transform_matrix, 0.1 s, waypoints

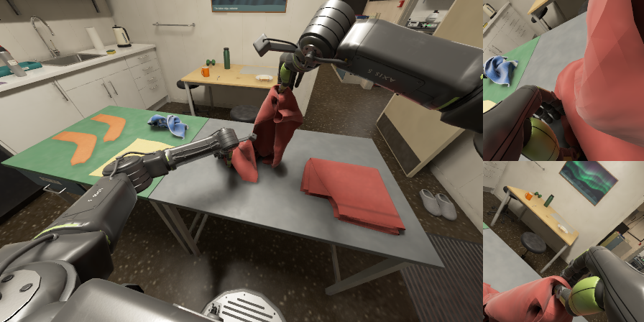R 618 34 1151, 33 9 -94, 91 25 34, 0, tips 18 47 121, 19 61 126, 4 57 125, -13 51 121, -28 53 109. L 608 229 817, 2 0 -100, -81 -59 -1, 50, tips 15 -14 124, 21 -79 125, 4 -80 125, -12 -80 122, -27 -82 110. Base. Head 15 44. Camera 103 22 1332, 70 19 -69, 26 -97 0
right matrix: -0.266 0.906 0.328 0.618 0.964 0.250 0.091 0.034 0.000 0.341 -0.940 1.151; gripper: 0.000; thumb: 0.018 0.047 0.121; index: 0.019 0.061 0.126; middle: 0.004 0.057 0.125; ring: -0.013 0.051 0.121; little: -0.028 0.053 0.109
left matrix: 0.590 -0.808 0.016 0.608 -0.808 -0.590 -0.001 0.229 0.010 -0.012 -1.000 0.817; gripper: 0.050; thumb: 0.015 -0.014 0.124; index: 0.021 -0.079 0.125; middle: 0.004 -0.080 0.125; ring: -0.012 -0.080 0.122; little: -0.027 -0.082 0.110
base: 0.000 0.000 0.000
head: 0.262 0.763

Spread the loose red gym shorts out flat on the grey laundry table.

right matrix: -0.267 0.910 0.319 0.619 0.964 0.251 0.089 0.033 0.001 0.331 -0.944 1.151; thumb: 0.021 0.076 0.103; index: 0.020 0.035 0.115; middle: 0.004 0.046 0.120
left matrix: 0.580 -0.815 0.005 0.608 -0.815 -0.580 -0.003 0.229 0.005 -0.002 -1.000 0.814; gripper: 0.048; thumb: 0.015 -0.016 0.124; index: 0.021 -0.078 0.125; middle: 0.004 -0.076 0.125; ring: -0.012 -0.078 0.122; little: -0.027 -0.080 0.110
